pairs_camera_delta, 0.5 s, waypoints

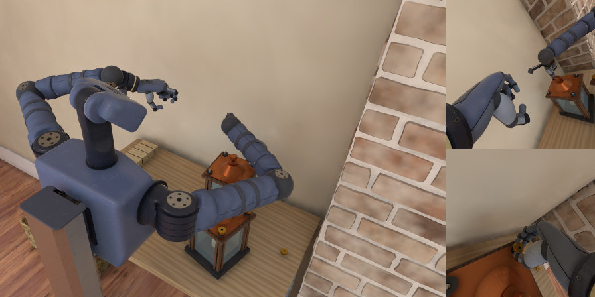R 124 52 1463, -2 78 62, 98 -10 17, 17, tips 14 31 124, 24 64 125, 5 62 125, -10 43 56, -22 42 51. L -201 -154 1351, 40 66 64, -89 46 8, 18, tips 17 -24 106, 17 -70 108, 6 -44 74, -10 -40 66, -21 -39 60. Base. Camera 1994, 7 -79 -61

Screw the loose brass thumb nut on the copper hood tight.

R: position x=+0 y=-1 z=+1 rotation rx=+0.7 ry=-10.5 rz=-8.5 grip=+6 thumb thumb_x=+0 thumb_y=-4 thumb_z=+0 index index_x=+0 index_y=+4 index_z=+0 middle middle_x=+0 middle_y=+4 middle_z=+0 ring ring_x=+0 ring_y=+0 ring_z=+0 little little_x=+1 little_y=-1 little_z=+1 | L: position x=+0 y=-1 z=+1 rotation rx=-0.1 ry=+0.0 rz=+0.0 grip=-1 thumb thumb_x=+0 thumb_y=+1 thumb_z=+0 index index_x=+0 index_y=-1 index_z=+0 middle middle_x=+0 middle_y=+0 middle_z=+0 ring ring_x=+0 ring_y=+0 ring_z=+0 little little_x=+1 little_y=+0 little_z=-1 | base forward=+0 left=+0 turn_left=+0.0
